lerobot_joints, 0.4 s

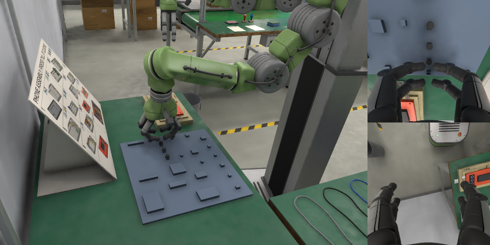R joints 6 -23 95 45 107 162 11, 472 -241 213, 0 0 -100, 0 100 0, 126, tips 18 -74 147, 18 74 147, -18 74 147, -18 -74 147. L joints 8 9 19 76 140 131 -40, 528 228 22, 2 -12 -99, 97 24 0, 11, tips 18 14 130, 18 -13 131, -18 -14 131, -18 14 130. Torso joints 747. Camera 558 938 537, -12 -83 -54, -99 12 5
{"right_j1.pos": 6.3, "right_j2.pos": -23.2, "right_j3.pos": 95.4, "right_j4.pos": 45.5, "right_j5.pos": 107.4, "right_j6.pos": 162.2, "right_j7.pos": 11.0, "right_grip.pos": 100, "right_thumb_x.pos": 18.4, "right_thumb_y.pos": -73.8, "right_thumb_z.pos": 146.7, "right_index_x.pos": 18.4, "right_index_y.pos": 73.6, "right_index_z.pos": 146.7, "right_middle_x.pos": -18.4, "right_middle_y.pos": 73.7, "right_middle_z.pos": 146.7, "right_ring_x.pos": -18.4, "right_ring_y.pos": -73.7, "right_ring_z.pos": 146.7, "left_j1.pos": 7.9, "left_j2.pos": 9.4, "left_j3.pos": 18.9, "left_j4.pos": 76.2, "left_j5.pos": 139.7, "left_j6.pos": 130.7, "left_j7.pos": -40.0, "left_grip.pos": 9, "left_thumb_x.pos": 18.5, "left_thumb_y.pos": 13.7, "left_thumb_z.pos": 130.4, "left_index_x.pos": 18.4, "left_index_y.pos": -13.2, "left_index_z.pos": 130.7, "left_middle_x.pos": -18.4, "left_middle_y.pos": -13.6, "left_middle_z.pos": 130.8, "left_ring_x.pos": -18.4, "left_ring_y.pos": 13.6, "left_ring_z.pos": 130.5, "t1.pos": 747.4}

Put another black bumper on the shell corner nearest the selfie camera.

{"right_j1.pos": 6.3, "right_j2.pos": -23.2, "right_j3.pos": 95.3, "right_j4.pos": 45.5, "right_j5.pos": 107.4, "right_j6.pos": 162.2, "right_j7.pos": 11.0, "right_grip.pos": 100, "right_thumb_x.pos": 18.4, "right_thumb_y.pos": -73.8, "right_thumb_z.pos": 146.7, "right_index_x.pos": 18.4, "right_index_y.pos": 73.6, "right_index_z.pos": 146.7, "right_middle_x.pos": -18.4, "right_middle_y.pos": 73.6, "right_middle_z.pos": 146.7, "right_ring_x.pos": -18.4, "right_ring_y.pos": -73.6, "right_ring_z.pos": 146.7, "left_j1.pos": 7.9, "left_j2.pos": 9.5, "left_j3.pos": 18.1, "left_j4.pos": 75.9, "left_j5.pos": 140.7, "left_j6.pos": 129.0, "left_j7.pos": -39.0, "left_grip.pos": 9, "left_thumb_x.pos": 18.5, "left_thumb_y.pos": 14.3, "left_thumb_z.pos": 130.8, "left_index_x.pos": 18.4, "left_index_y.pos": -13.1, "left_index_z.pos": 130.8, "left_middle_x.pos": -18.4, "left_middle_y.pos": -13.5, "left_middle_z.pos": 130.9, "left_ring_x.pos": -18.4, "left_ring_y.pos": 13.5, "left_ring_z.pos": 130.5, "t1.pos": 747.4}
